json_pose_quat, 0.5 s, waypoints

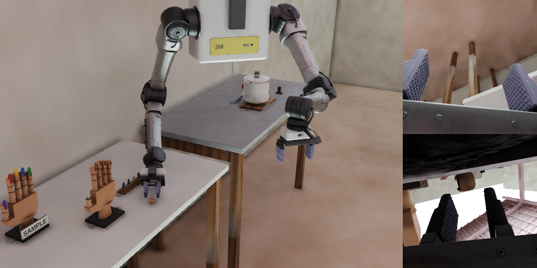R 295 -394 821, 87 -23 -44, 26 97 0, 36. L 576 53 1051, 0 0 -100, 0 -100 0, 94. Camera 1875 -636 1719, -89 25 -38, 27 96 0
{"right": {"position": [0.295, -0.394, 0.821], "rotation": [0.525, 0.110, 0.841, -0.071], "gripper": 0.036}, "left": {"position": [0.576, 0.053, 1.051], "rotation": [0.000, 1.000, 0.000, 0.000], "gripper": 0.094}}

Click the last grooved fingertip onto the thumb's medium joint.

{"right": {"position": [0.294, -0.394, 0.804], "rotation": [0.525, 0.110, 0.841, -0.070], "gripper": 0.000}, "left": {"rotation": [0.000, 1.000, 0.001, 0.000]}}
